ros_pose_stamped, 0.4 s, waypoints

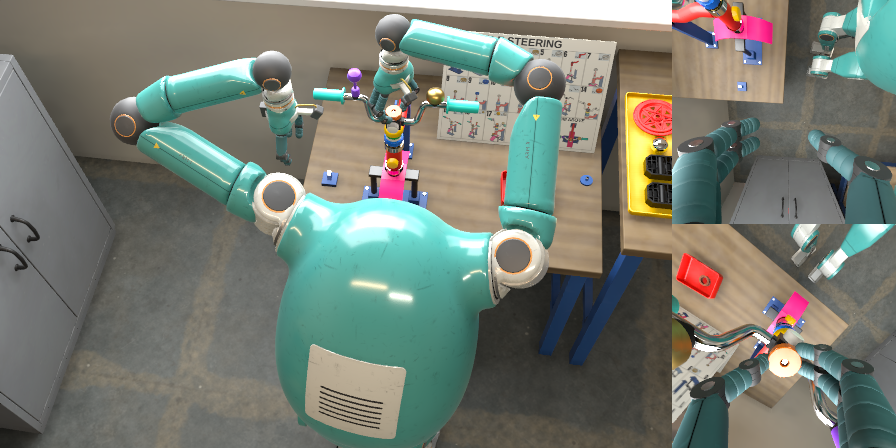R 434 90 376, 0 0 -100, -73 68 0, 26, tips 0 -22 145, 12 20 146, -12 21 146. L 258 269 418, 3 -2 -100, -99 -13 -3, 53, tips 0 36 146, 12 -34 146, -12 -34 146. Base. Camera -630 -194 1704, 48 21 -85, 29 -95 -7
right_pose: {position: {x: 0.4340, y: 0.0900, z: 0.3764}, orientation: {x: 0.400, y: -0.917, z: 0.001, w: 0.001}}
right_gripper: {position: 0.0259}
right_thumb: {thumb_x: 0.0000, thumb_y: -0.0223, thumb_z: 0.1450}
right_index: {index_x: 0.0115, index_y: 0.0202, index_z: 0.1458}
right_middle: {middle_x: -0.0115, middle_y: 0.0211, middle_z: 0.1462}
left_pose: {position: {x: 0.2577, y: 0.2687, z: 0.4181}, orientation: {x: -0.752, y: 0.659, z: -0.017, w: 0.004}}
left_gripper: {position: 0.0528}
left_thumb: {thumb_x: 0.0000, thumb_y: 0.0356, thumb_z: 0.1456}
left_index: {index_x: 0.0115, index_y: -0.0341, index_z: 0.1462}
left_middle: {middle_x: -0.0115, middle_y: -0.0344, middle_z: 0.1460}
base: {forward: 0.0000, left: 0.0000, turn_left: 0.000}

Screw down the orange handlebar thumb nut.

right_pose: {position: {x: 0.4350, y: 0.0902, z: 0.3773}, orientation: {x: -0.062, y: -0.998, z: 0.000, w: -0.002}}
right_gripper: {position: 0.0107}
right_thumb: {thumb_x: 0.0000, thumb_y: -0.0033, thumb_z: 0.1380}
right_index: {index_x: 0.0115, index_y: 0.0062, index_z: 0.1418}
right_middle: {middle_x: -0.0115, middle_y: 0.0051, middle_z: 0.1412}
left_pose: {position: {x: 0.2578, y: 0.2688, z: 0.4175}, orientation: {x: -0.752, y: 0.659, z: -0.017, w: 0.004}}
left_gripper: {position: 0.0530}
left_middle: {middle_x: -0.0115, middle_y: -0.0348, middle_z: 0.1461}
